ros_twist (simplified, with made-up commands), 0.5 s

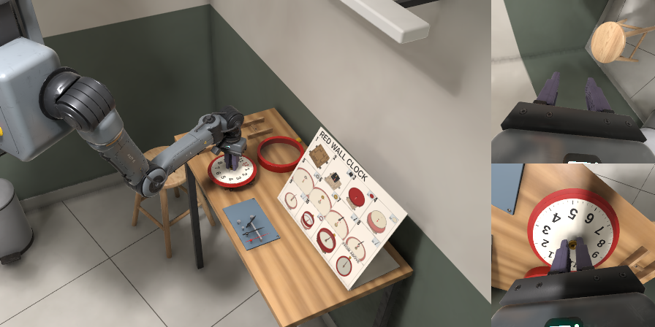R 512 -328 61, 0 0 -100, -16 99 0, 16. L 416 227 129, 82 2 -57, -57 20 -80, 50. Base. Camera -573 -1083 1279, 62 40 -68, 54 -84 0

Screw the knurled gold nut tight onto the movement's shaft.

right_twist: {linear: {x: 0.000, y: 0.000, z: 0.002}, angular: {x: 0.01, y: 0.01, z: -2.05}}
right_gripper: {position: 0.000}
left_twist: {linear: {x: 0.000, y: 0.000, z: 0.000}, angular: {x: 0.00, y: 0.00, z: 0.00}}
left_gripper: {position: 0.050}
cmd_vel: {linear: {x: 0.000, y: 0.000}, angular: {z: 0.000}}
